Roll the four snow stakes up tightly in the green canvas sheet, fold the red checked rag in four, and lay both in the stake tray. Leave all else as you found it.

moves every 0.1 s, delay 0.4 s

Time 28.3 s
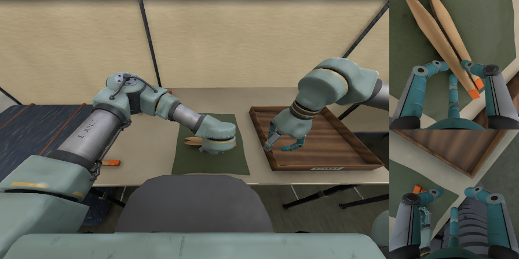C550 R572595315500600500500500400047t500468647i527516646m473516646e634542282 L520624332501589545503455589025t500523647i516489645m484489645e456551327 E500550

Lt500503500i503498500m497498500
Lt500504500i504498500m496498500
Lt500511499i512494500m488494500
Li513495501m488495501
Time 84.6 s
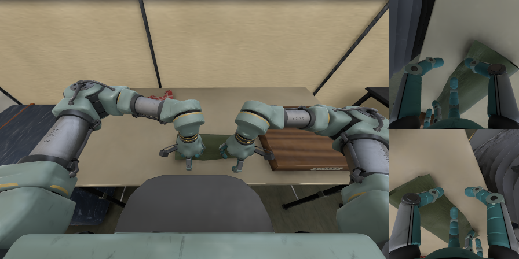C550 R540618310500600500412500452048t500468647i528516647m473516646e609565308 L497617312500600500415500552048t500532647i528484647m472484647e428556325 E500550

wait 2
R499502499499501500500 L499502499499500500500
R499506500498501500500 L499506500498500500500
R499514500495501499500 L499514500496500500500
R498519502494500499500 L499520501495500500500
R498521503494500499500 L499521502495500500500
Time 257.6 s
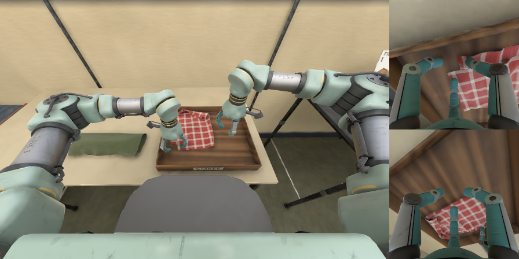C550 R540609345500600500415500447044t500470647i526515647m474515647e602545314 L479625334500600500469500595051t500533646i529483646m471483647e410562318 E500550

L500502499
L500503499
Lt500495500i496502500m504502500
L499502499
L499502499t500495500i496502500m504502500
Lt500495500i496502500m504502500
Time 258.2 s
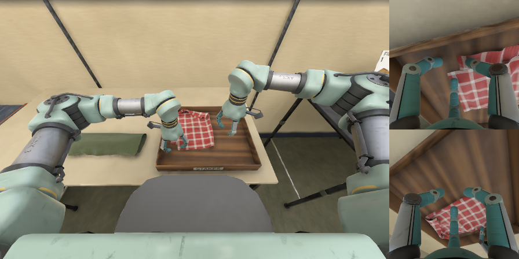C550 R540609345500600500415500447044t500470647i526515647m474515647e602545314 L479626334500600500469500595051t500533646i529483646m471483647e410563318 E500550

L499502499i496502500m504502500
Lt500496500i496503500m504502500
Lt500496500i496503500m503502500
L499502498t500496500i496503500m503502500
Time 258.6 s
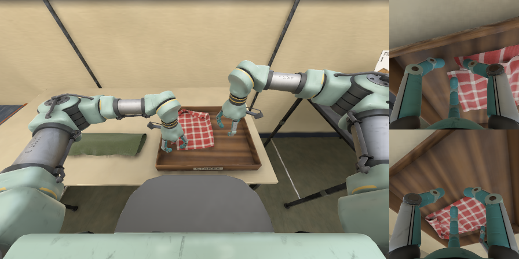C550 R540609345500600500415500447044t500470647i526515647m474515647e602545314 L479626334500600500469500595042t500528646i525485646m474485646e410563318 E500550

Lt500496500i496502500
Lt500496500i496502500m503502500
Lt500496501i496502500m503502501
Lt500496501i496502500
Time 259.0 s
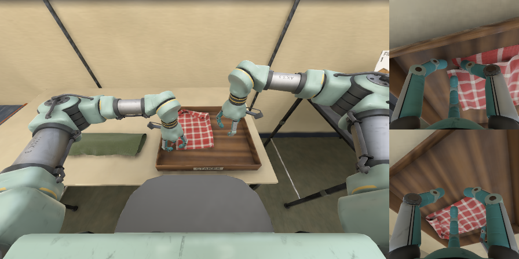C550 R540609345500600500415500447044t500470647i526515647m474515647e602545314 L479626334500600501469500595032t500523646i521488646m478487646e410563318 E500550

Lt500496500i496502500m503502500
Lt500495500i496502500m504502500
Lt500495500i496503500m504502500
Lt500496500i496503500m503502500
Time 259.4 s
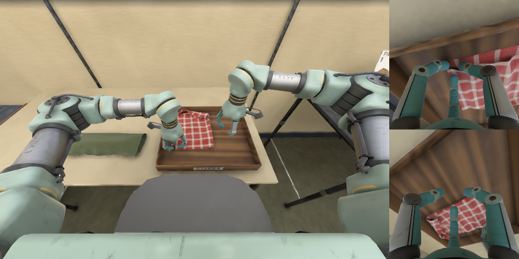C550 R540609345500600500415500447044t500470647i526515647m474515647e602545314 L479626334500600501469499595023t500518646i516491647m481489646e410563318 E500550

Lt500496500i496503500m503502500
Lt500496501i495503500m503502501
Lt500501500m503502500
L499502498i495504500m504503500
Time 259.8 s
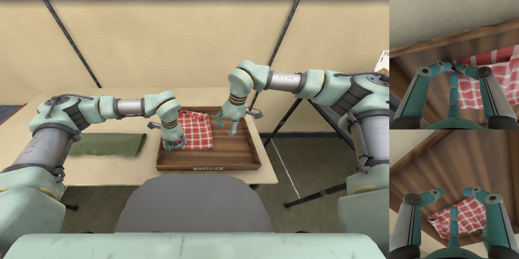C550 R540609345500600500415500447044t500470647i526515647m474515647e602545314 L479626334500600501469499595012t500512646i512493647m485491646e410563318 E500550

Li495504500m505503500
Li495504499
Li494504499m505502500
L499502500t500496498i494504496m505502497
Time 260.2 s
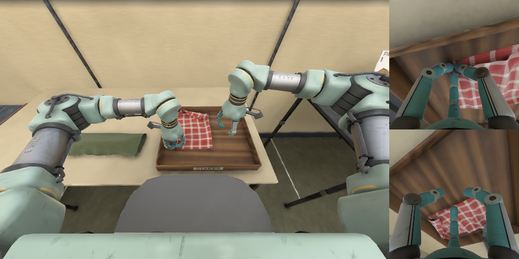C550 R540609345500600500415500447044t500470647i526515647m474515647e602545314 L479626334500600501469499595006t500511647i507495647m488493647e410563318 E500550

L499502500t500491496i487508492m512506493
Lt500486493i481511486m518509488
Lt500486493i481511486m519509488
hold
Lm518509489
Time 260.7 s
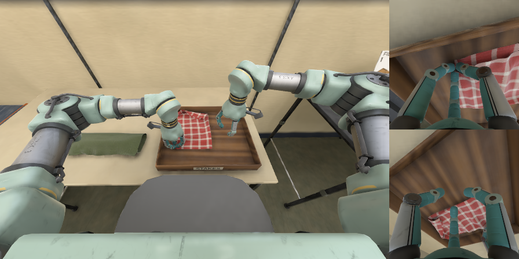C550 R540609346500600500415500447044t500470647i526515647m474515647e602545314 L479626334500600500469500595004t500512647i505497648m490496647e410563318 E500550

hold
hold
hold
L500502499
hold
hold
hold
hold
hold
hold
L499501499
hold
hold
L499502499
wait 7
R494500496500502500500
R488502493500504500500
R476504488500508500500
R466507483500511500500
R458508480500513500500
R456510478500514500500
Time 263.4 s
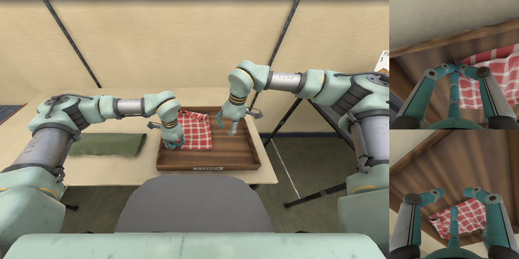C550 R539609345500600500415500447044t500470647i526515647m474515647e602545314 L479626334500600500469500595002t500511646i505497648m490495647e410563318 E500550

R458511478500513500500
R463511481500510500500
R471510485500507500500
R480508490
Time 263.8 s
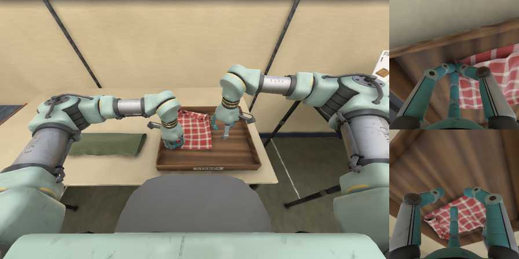C550 R530611341500600500410500457044t500470647i526515647m474515647e595549318 L479626334500600500469500595002t500511646i505497648m490495647e410563318 E500550

R489505494
hold
hold
hold
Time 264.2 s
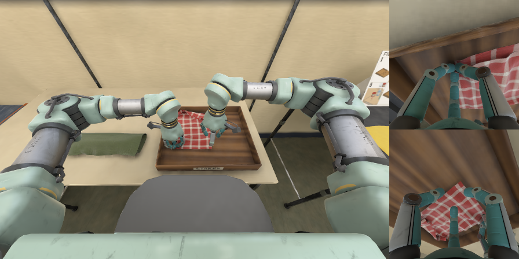C550 R519615336500600500406500467044t500470647i526515647m474515647e587553322 L479626334500600500469500595002t500511646i505497648m490495647e410563318 E500550

R500499499
hold
hold
R500501499
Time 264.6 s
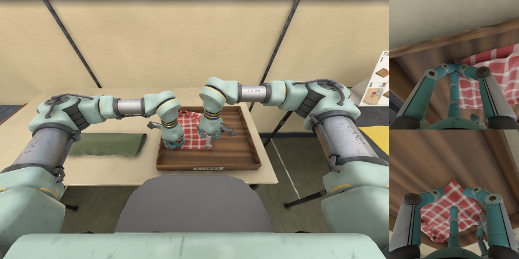C550 R517616335500600500405500468044t500470647i526515647m474515647e586553322 L479626334500600500469500595002t500511646i505497648m490495647e410563318 E500550

R500505499
R500511499
R501516499
R501519498
R501519498
R501516498
R500512499
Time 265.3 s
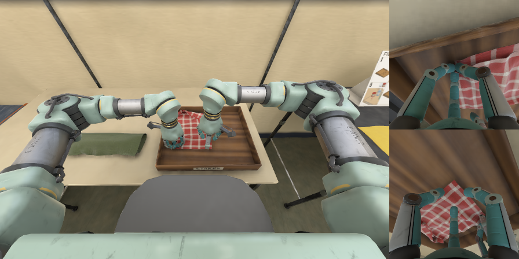C550 R517617334500600500405500468044t500470647i526515647m474515647e586554322 L479626334500600500469500595002t500511646i505497648m490495647e410563318 E500550

R500507499
hold
hold
hold
